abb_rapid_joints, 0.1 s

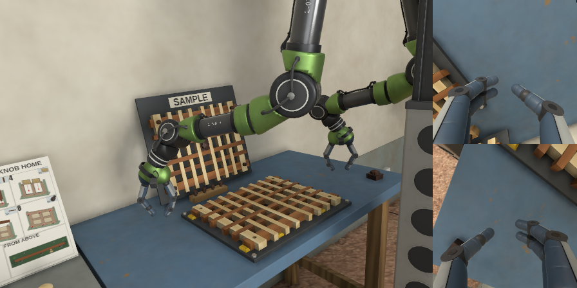R joints -3 -22 97 -17 -111 -28, 239 -240 78, 1 2 -100, 86 50 1, 35, tips 0 -27 145, 12 26 146, -12 25 147. L joints 21 2 77 -24 -45 -141, 484 410 88, 0 0 -100, 67 74 0, 21, tips 0 20 145, 12 -19 147, -12 -19 146. Torso joints 824. Base. Camera -251 863 494, 70 -67 -25, -70 -70 -8
T_ROB_R: MoveAbsJ [-3.2,-21.8,97.4,-17.4,-110.8,-28.3], vmax, fine, tool0;
T_ROB_R: g_MoveTo 35.0;
T_ROB_R: Set_thumb [0.0,-26.6,145.3];
T_ROB_R: Set_index [11.5,25.7,146.3];
T_ROB_R: Set_middle [-11.5,25.4,146.7];
T_ROB_L: MoveAbsJ [21.1,2.0,77.2,-24.2,-44.8,-141.0], vmax, fine, tool0;
T_ROB_L: g_MoveTo 21.5;
T_ROB_L: Set_thumb [0.0,19.6,145.0];
T_ROB_L: Set_index [11.5,-19.0,146.7];
T_ROB_L: Set_middle [-11.5,-18.8,146.2];
Set_torso [824.2];
Set_base [0.0,0.0,0.0];

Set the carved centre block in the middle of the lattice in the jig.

T_ROB_R: MoveAbsJ [10.8,-23.5,98.3,-18.5,-110.2,-29.1], vmax, fine, tool0;
T_ROB_R: g_MoveTo 34.7;
T_ROB_R: Set_thumb [0.0,-26.7,145.3];
T_ROB_R: Set_index [11.5,25.8,146.2];
T_ROB_R: Set_middle [-11.5,25.5,146.6];
T_ROB_L: g_MoveTo 21.3;
T_ROB_L: Set_thumb [0.0,19.7,145.0];
T_ROB_L: Set_index [11.5,-18.3,146.6];
T_ROB_L: Set_middle [-11.5,-18.3,146.1];
